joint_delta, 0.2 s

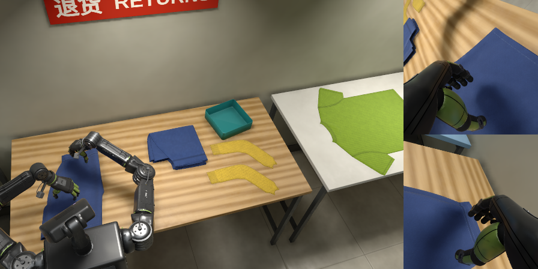R joints 83 18 -65 70 74 -71 5, 611 -15 122, -1 2 -100, 72 70 1, 67, tips 15 6 124, 21 88 125, 4 88 125, -13 89 122, -28 90 109. L joints 93 39 -84 104 109 -74 -39, 414 79 91, 6 16 -99, 22 96 17, 68, tips 15 -5 124, 21 -88 125, 4 -88 125, -13 -89 122, -27 -87 110. Torso joints 296. Base. Camera -597 -155 1673, 59 -26 -77, -32 -95 8

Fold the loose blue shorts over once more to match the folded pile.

R496507504496502503499499t500500500i500501500m500499500r500500500l500501500 L499507505483496515531498t500499500i500500500m500501500r500500500l500498500
